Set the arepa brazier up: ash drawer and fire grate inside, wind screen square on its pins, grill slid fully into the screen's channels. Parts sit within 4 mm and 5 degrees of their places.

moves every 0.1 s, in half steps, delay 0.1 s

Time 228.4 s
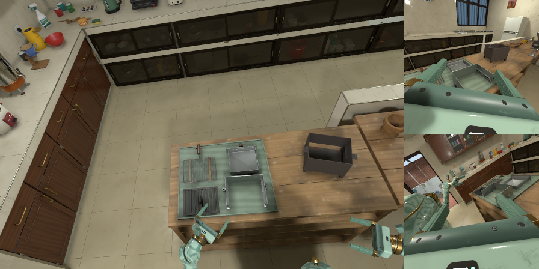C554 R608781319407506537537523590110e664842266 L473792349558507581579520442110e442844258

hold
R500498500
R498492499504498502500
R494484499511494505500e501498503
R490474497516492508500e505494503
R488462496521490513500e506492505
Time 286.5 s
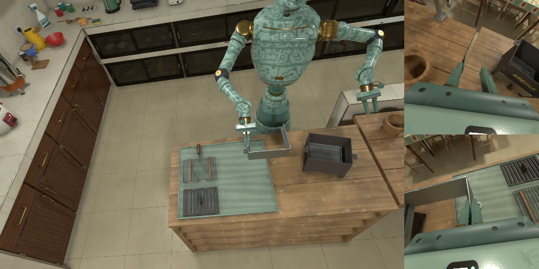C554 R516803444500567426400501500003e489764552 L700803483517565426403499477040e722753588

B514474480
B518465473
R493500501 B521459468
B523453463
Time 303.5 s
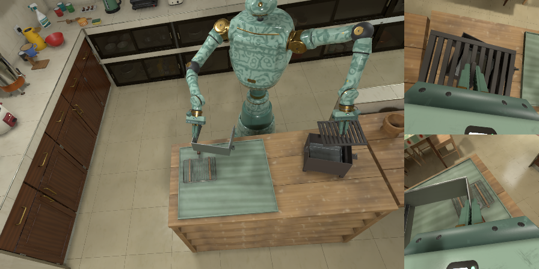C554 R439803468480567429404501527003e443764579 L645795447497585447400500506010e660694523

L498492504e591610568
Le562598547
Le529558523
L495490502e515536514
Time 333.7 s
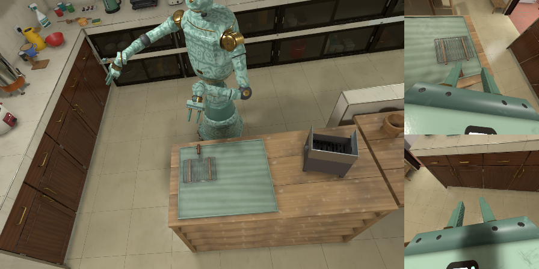C554 R287773581428564474466500594035e353754661 L438803495470564430408500539045e523789536

L502536483497488501500
L503560472496482500500
L504576466495478502500
L505584462495476502500
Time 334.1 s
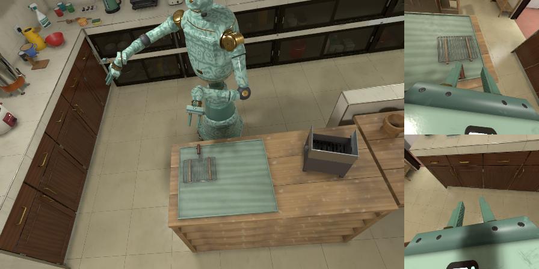C554 R287773581428564474466500594035e353754661 L438815489479562425404501527045e521791538

L505584462495474502500
L505584462495474502500
L505584464495474502500
L505576469495476502500
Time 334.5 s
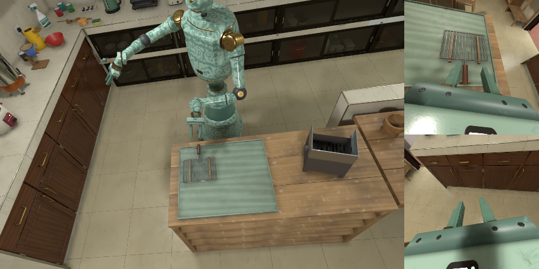C554 R287773581428564474466500594035e353754661 L439831482492560420401501511045e516793540

L505562473496480500500
L503546481497486501500
L502530487497492501500
L503514495500496500500
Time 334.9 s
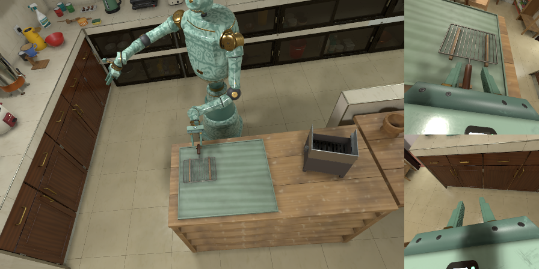C554 R287773581428564474466500594035e353754661 L440843477502557418400500498045e506795543

hold
hold
hold
L502516492499500502500
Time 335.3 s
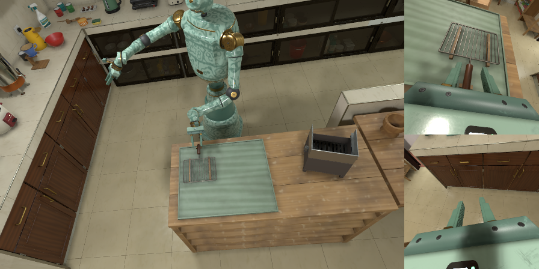C554 R287773581428564474466500594035e353754661 L440844476503557418400500496045e505795543

L502532483
L502544479
L500548478
L501542476
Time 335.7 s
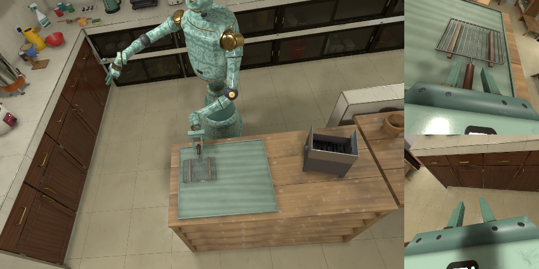C554 R287773581428564474466500594035e353754661 L440852473503557418400500496045e502794542

L502534474
L502524474
L502516474
L502506479
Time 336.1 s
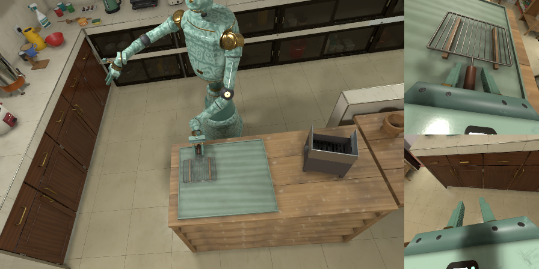C554 R287773581428564474466500594035e353754661 L441859467503557418400500496045e496792541

L501500485
L501500494
hold
hold
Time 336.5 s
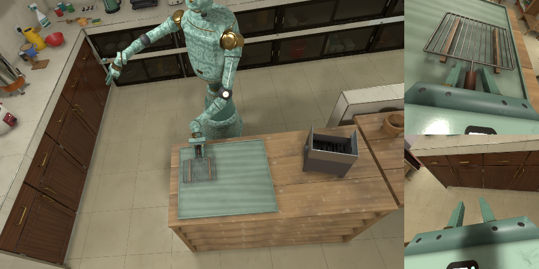C554 R287773581428564474466500594035e353754661 L441859464503557418400500496045e493790540

L500498500500500500460
L500498500500500500460
L502500501500500500463
hold
hold
